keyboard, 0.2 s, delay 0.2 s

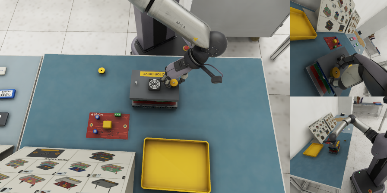R 71 651 304, 0 100 0, -98 0 -19, 27, tips 13 20 104, 20 58 105, 5 59 105, -8 34 55. Base. Camera 775, -4 93 36, 100 5 0

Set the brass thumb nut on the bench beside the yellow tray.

> x21 thumb 0 8 -3 index -1 -6 -1 middle 1 -2 -2 ring 0 0 -2
